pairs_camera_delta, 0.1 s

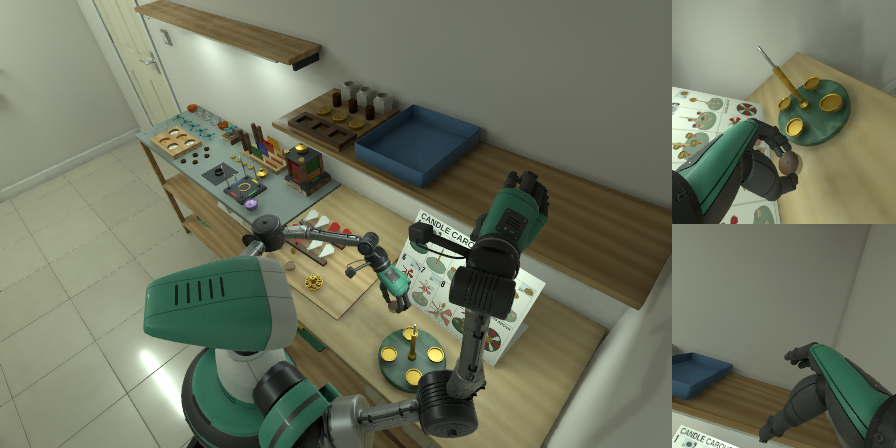R 266 -27 648, 23 -8 97, 51 -84 -19, 96, tips 15 -12 123, 21 106 124, 4 106 125, -13 107 122, -28 104 102. L 183 252 1224, 13 72 68, -69 -43 58, 32, tips 15 -23 124, 24 -70 125, 6 -70 125, -10 -43 56, -22 -42 51. Base. Camera 1133, -9 -71 -70

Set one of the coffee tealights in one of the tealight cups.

R: position x=+0 y=+0 z=+0 index index_x=+0 index_y=+0 index_z=+0 middle middle_x=+0 middle_y=+0 middle_z=+0 ring ring_x=+0 ring_y=+0 ring_z=+0 | L: position x=+25 y=+33 z=-38 rotation rx=-1.1 ry=-3.3 rz=-4.3 grip=-15 thumb thumb_x=+1 thumb_y=-10 thumb_z=-2 index index_x=-1 index_y=+5 index_z=-1 middle middle_x=+0 middle_y=+5 middle_z=-2 ring ring_x=+0 ring_y=+0 ring_z=+0 little little_x=+0 little_y=+0 little_z=+0 | base forward=+0 left=+0 turn_left=+0.0
